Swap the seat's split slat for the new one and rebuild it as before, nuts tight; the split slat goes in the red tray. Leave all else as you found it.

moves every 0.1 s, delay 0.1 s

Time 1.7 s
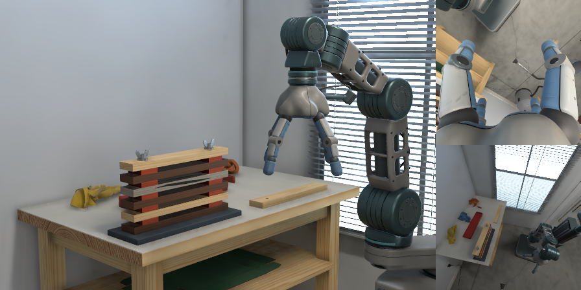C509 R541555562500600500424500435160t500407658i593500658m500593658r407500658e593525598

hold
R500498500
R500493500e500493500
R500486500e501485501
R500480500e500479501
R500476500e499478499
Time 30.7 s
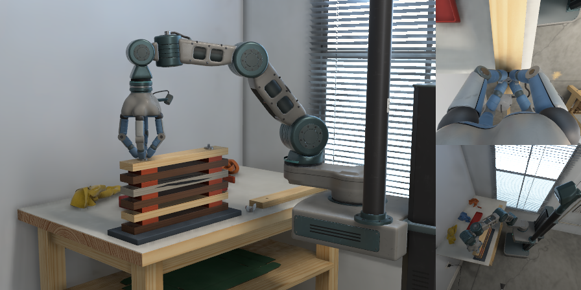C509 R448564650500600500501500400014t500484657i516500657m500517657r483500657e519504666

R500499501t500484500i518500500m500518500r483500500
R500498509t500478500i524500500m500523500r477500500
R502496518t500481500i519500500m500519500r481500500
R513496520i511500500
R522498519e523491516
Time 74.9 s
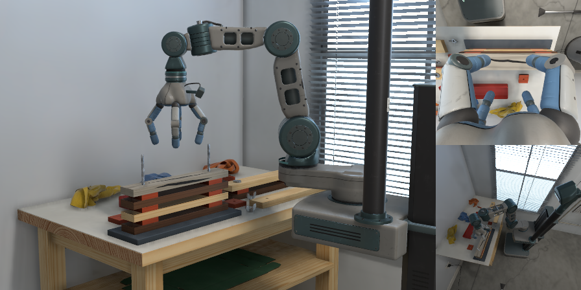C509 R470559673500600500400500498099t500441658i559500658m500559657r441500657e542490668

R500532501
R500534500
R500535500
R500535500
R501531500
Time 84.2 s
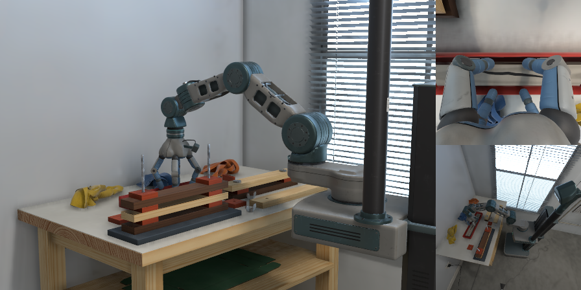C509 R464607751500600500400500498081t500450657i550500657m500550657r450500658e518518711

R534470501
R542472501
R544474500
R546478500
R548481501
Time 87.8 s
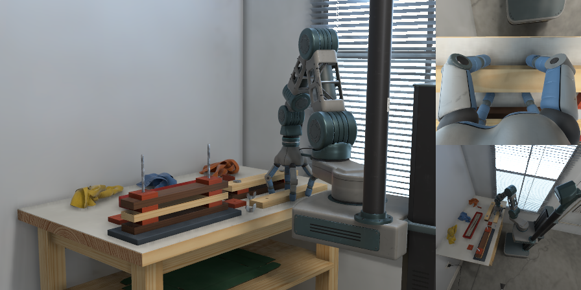C509 R559616753500600500400500498098t500442657i558500657m500558657r442500658e574493712

Rt500512500i488500500m500488500r512500500
Rt500504499i492500499m500492499r508500499
Rt500513496i479500494m500479494r522500494
Rt500522493i466500489m500466488r535500488
Ri466500488m500465488r535500488
R500497500
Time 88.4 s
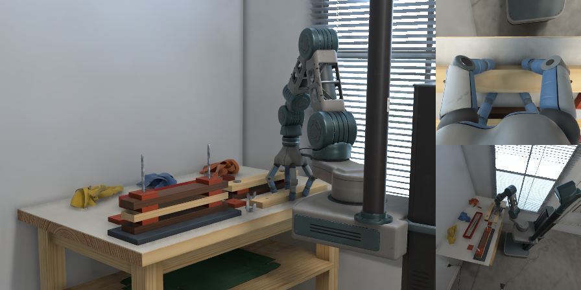C509 R559616753500600500400500498078t500451657i549500657m500549657r451500657e574493712

R500487500
R499475497
R494465487
R489460477
R485458471
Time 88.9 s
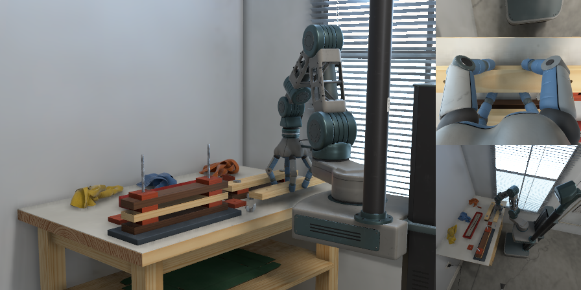C509 R558607751500600500400500498078t500452657i548500657m500548657r451500657e576490703

R484458468
R484458467
R483458466
R483457466
R483457466
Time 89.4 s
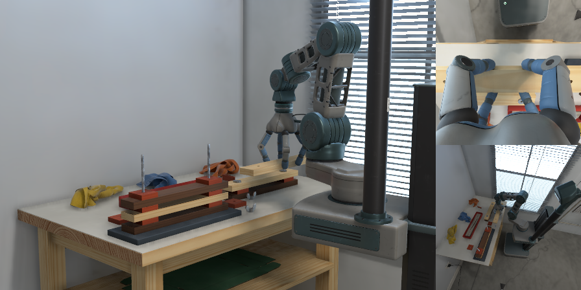C509 R550584734500600501400500498078t500452657i548500657m500548657r451500657e583491676

R483458467
R482459467
R477462466
R472467466
R464475467
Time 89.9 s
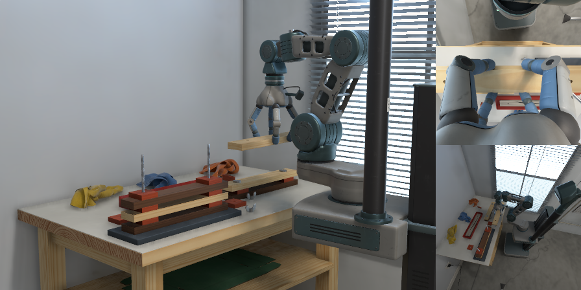C509 R540562716500600501400500498078t500452657i548500657m500548657r451500657e589497662

R458482468
R453491471
R451497473
R450499474
R449499474
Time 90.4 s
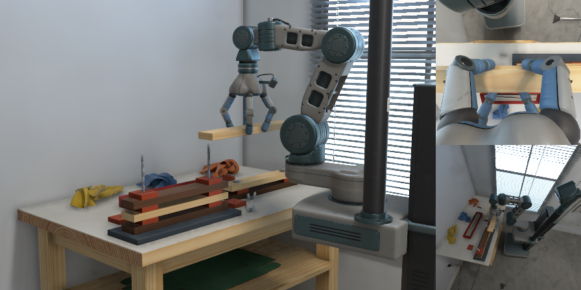C509 R518554699501600500400501498078t500452657i548500657m500548657r451500657e581494664

R449500474
R449501474
R449500474
R449500474
R449501474
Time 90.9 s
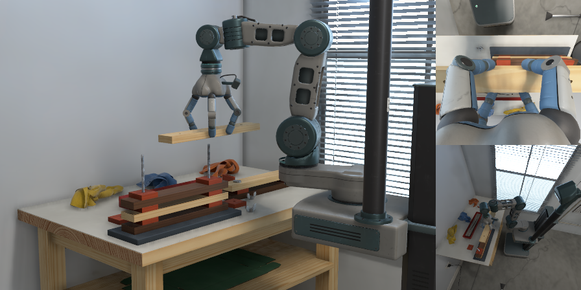C509 R492554685501600500400501498078t500452657i548500657m500548657r451500657e561489665

R452503475
R463511481
R477518488
R489513495
R497505499
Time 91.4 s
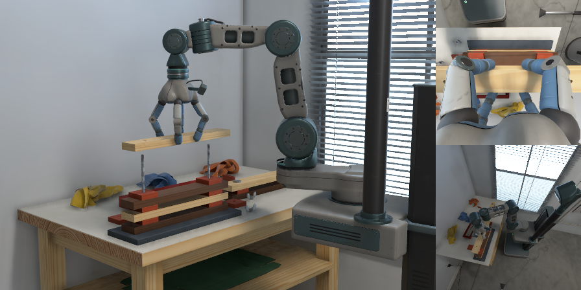C509 R471558673501600500400501498078t500452657i548500657m500548657r451500657e542490663

hold
hold
hold
hold
R500501500
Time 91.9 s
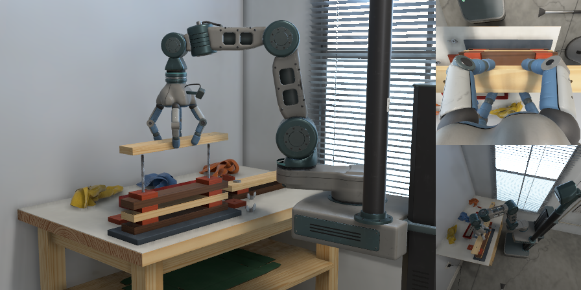C509 R470559673500600500400500498078t500452657i548500657m500548657r451500657e541490663

R499502500
R499503500
R500503500
R501504500
R501504500
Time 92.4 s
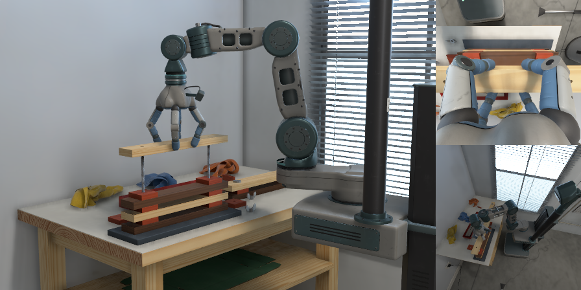C509 R470561673500600500400500498078t500452657i548500657m500548657r451500657e541490663

R500504500
R500503500
R500502500
hold
hold
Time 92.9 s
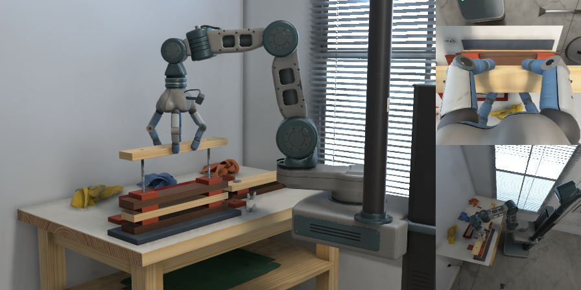C509 R470563673500600500400500498078t500452657i548500657m500548657r451500657e541490664

hold
R501510500
R501520500
R500525500
R500524500
R500524500
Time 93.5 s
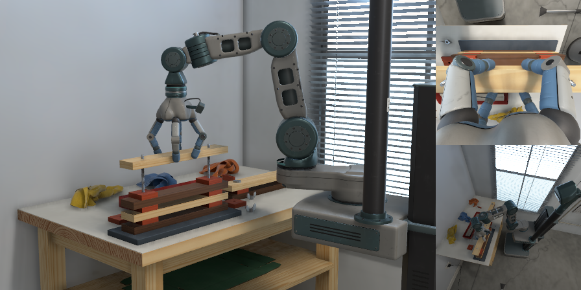C509 R470570673500600500400500498078t500452657i548500657m500548657r451500657e540490664

R500524500
R501524500
R501521500
R500516501
R500511501
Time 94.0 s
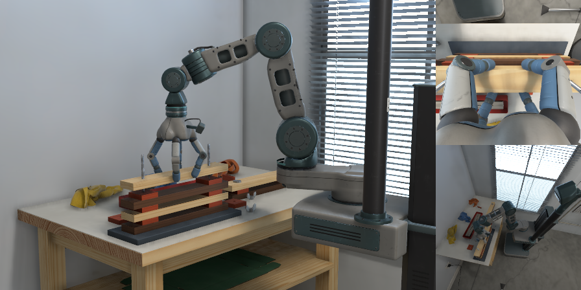C509 R470584673500600500400500498078t500452657i548500657m500548657r451500657e536491664

R500505500
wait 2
Rt500515496i475499492m499474492r526499492
Rt500505499i491500498m500491498r509500498
Rt500499500i501500500m500501500r499500500
Rt500497500i503500500m500503500r497500500
Rt500495500i505500500m500505500r495500500
R500497500t500491500i509500500m500509500r491500500
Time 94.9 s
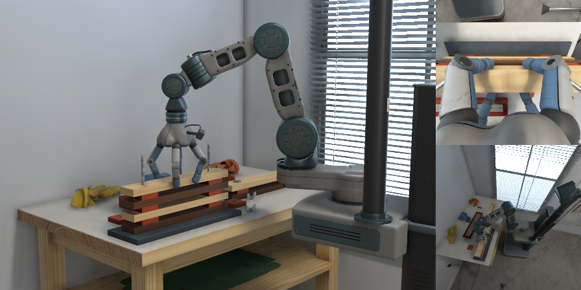C509 R470587673500600500400500498084t500449657i551500657m500551657r448500657e535492665

R500484500t500491501i509500500m500509500r491500500
R501470500t500495501i505500500m500505500r495500500
R501461500t500500501m500501500r499500500
R500459500i499500500
R499459500t500501500
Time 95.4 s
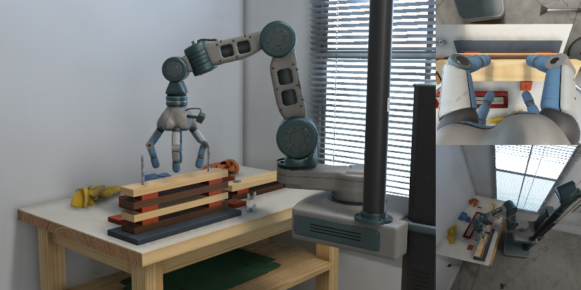C509 R470573673500600500400500498099t500441658i559500657m500559657r441500657e539491664

R500459500
R500463500
R500470500
R500483500
hold
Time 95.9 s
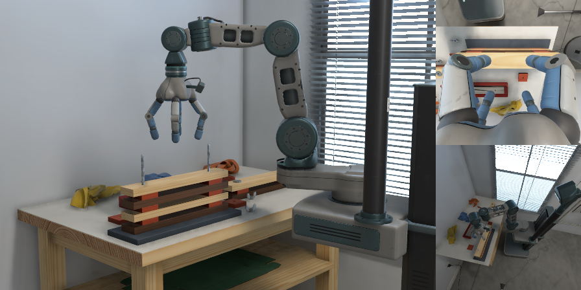C509 R470554673500600500400500498098t500442658i559500657m500559657r441500657e542490664

hold
hold
hold
R510500513500497500500t500506500i494500500m500494500r506500500
R521500527500493500500t500512500i488500500m500488500r512500500
R529499537500491500500t500512500i488500500m500488500r512500500
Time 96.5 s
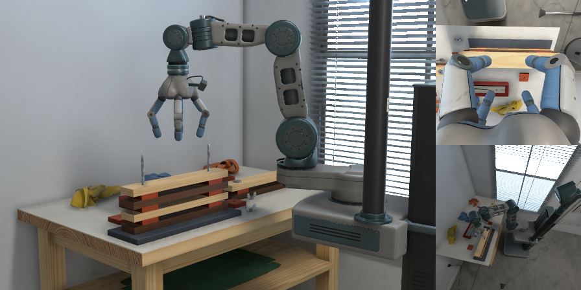C509 R472554676500600500400500495093t500445658i556500657m500556657r443500658e543490664

R531499540500490500500t500502500i494500500m500493500r507500500
R532500541500489500500t500507498i490500498m500490498r510500498
R533500542501489500500t500504500i496500500m500496500r504500500
R533499541501490500500t500509498i490500498m500489498r511500498
R532499540500490499500t500501501i500500501m500500501r500500501
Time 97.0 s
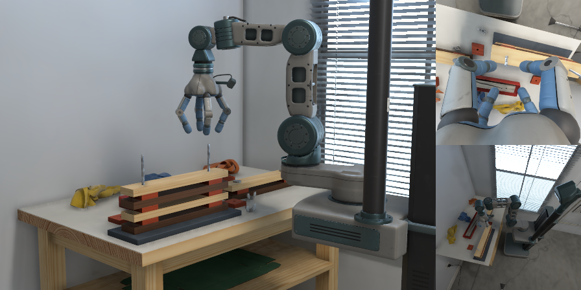C509 R490554698499600500403499475068t500456657i543500656m500543657r457500657e556489671

R532500541500489499500
R531502542500489500500
R531510539500488500500t500499500
R528520536501487499500
R521532527501487499500
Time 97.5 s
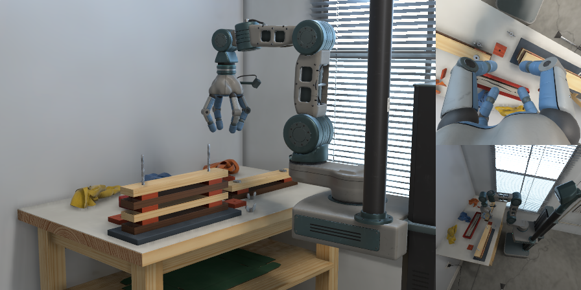C509 R506557720499600500411499455067t500457658i543500657m500543657r457500658e565489678

R513543517501487500500
R506549508501488500500
R502551502500489500500
R499552500500489500500
R499550499501490500500
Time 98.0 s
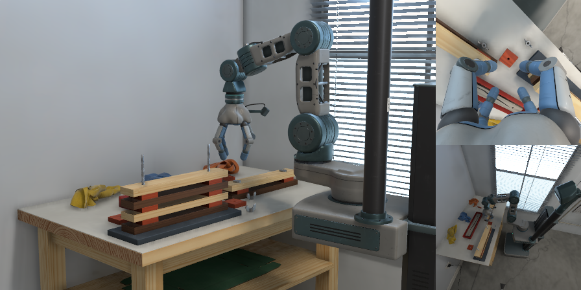C509 R512581727500600499423500436068t500457657i543500657m500543658r457500658e565489685

R499543499501492500500
R499533499501495501500
R500518500
hold
R500500499500500500500
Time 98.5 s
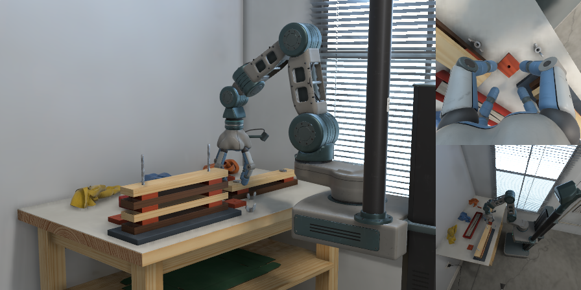C509 R511599727500600500430500428068t500457657i543500657m500543658r457500658e558490692

hold
R499502500
R500511500
R500523500
R500529500
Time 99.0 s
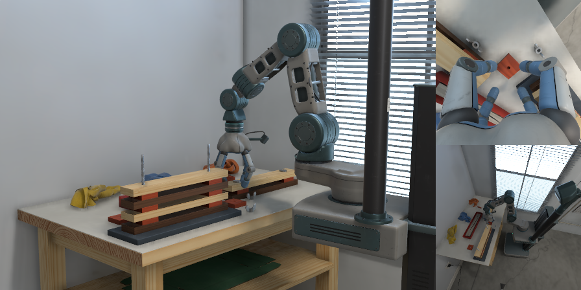C509 R511602727500600500431500428068t500457657i543500657m500543658r457500658e556491692

R500529500
R500526499
R500522499
R500513500
hold
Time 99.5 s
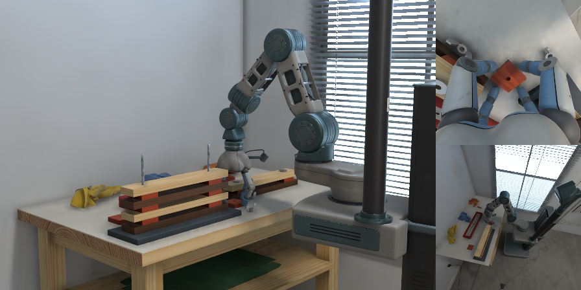C509 R511616727500600500431500428068t500457657i543500657m500543658r457500658e548494699

hold
hold
Rt500506500i494500500m500494500r506500500
Rt500501500i498500500m500498500r502500500
Rt500505499i492500498m500491498r509500498
Rt500505500i495500500m500495500r505500500
